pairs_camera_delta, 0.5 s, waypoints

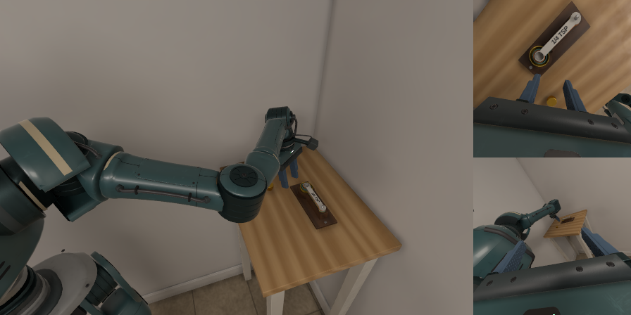R -323 275 130, 64 -45 63, 73 61 -31, 110. L 167 68 765, 25 83 49, -66 52 -54, 46. Base. Camera 631, -8 -76 -64

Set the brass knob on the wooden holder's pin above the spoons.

R: position x=+0 y=+0 z=+0 | L: position x=-56 y=+0 z=+46 rotation rx=+4.5 ry=-28.2 rz=-8.4 | base forward=+0 left=+0 turn_left=+0.0
